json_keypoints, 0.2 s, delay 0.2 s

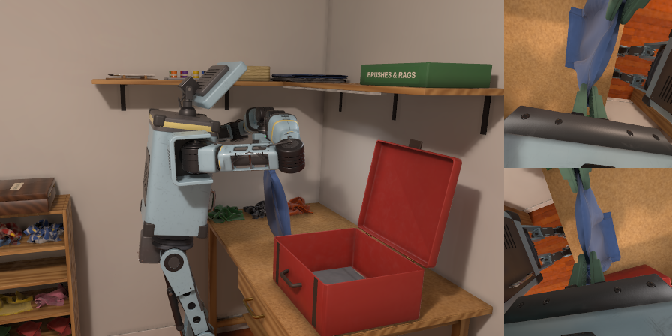R 346 -55 398, 0 25 -97, 100 -4 -1, 9. L 365 66 395, 0 -14 -99, -100 4 0, 7. Base. Camera -227 -1761 767, 27 94 -21, 96 -27 2
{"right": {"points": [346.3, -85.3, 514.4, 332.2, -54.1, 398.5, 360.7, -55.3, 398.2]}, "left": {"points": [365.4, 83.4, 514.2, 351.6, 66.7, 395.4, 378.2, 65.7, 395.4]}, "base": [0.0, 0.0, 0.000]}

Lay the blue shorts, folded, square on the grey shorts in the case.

{"right": {"points": [351.8, -84.9, 535.7, 349.1, -54.9, 418.8, 374.6, -55.9, 420.7]}, "left": {"points": [371.1, 83.8, 534.9, 367.1, 67.0, 415.3, 394.4, 65.9, 417.7]}}
